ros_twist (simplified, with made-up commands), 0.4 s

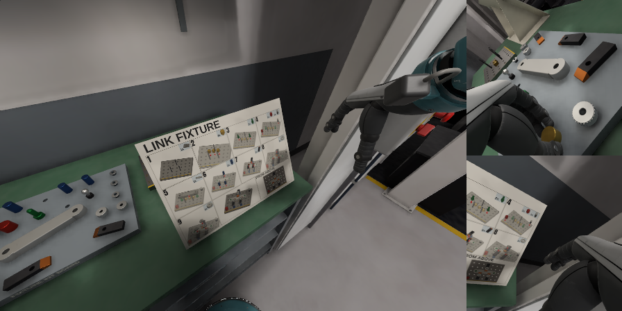R 405 -208 278, 0 0 -100, 100 0 0, 96, tips 15 -12 123, 21 106 124, 4 106 125. L 282 681 38, 0 1 -100, -42 91 0, 19, tips 15 -29 125, 21 -64 125, 4 -62 126. Base. Camera 163 2 474, 72 2 -69, 3 -100 0

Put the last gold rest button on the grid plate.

right_twist: {linear: {x: 0.000, y: 0.000, z: 0.000}, angular: {x: 0.00, y: 0.00, z: 0.00}}
right_gripper: {position: 0.096}
right_thumb: {thumb_x: 0.000, thumb_y: 0.000, thumb_z: 0.000}
right_index: {index_x: 0.000, index_y: 0.000, index_z: 0.000}
right_middle: {middle_x: 0.000, middle_y: 0.000, middle_z: 0.000}
left_twist: {linear: {x: 0.002, y: -0.002, z: 0.034}, angular: {x: 0.00, y: 0.00, z: 0.00}}
left_gripper: {position: 0.002}
left_thumb: {thumb_x: 0.002, thumb_y: -0.013, thumb_z: -0.002}
left_index: {index_x: -0.003, index_y: 0.010, index_z: -0.003}
left_middle: {middle_x: 0.002, middle_y: 0.008, middle_z: -0.005}
cmd_vel: {linear: {x: 0.000, y: 0.000}, angular: {z: 0.000}}
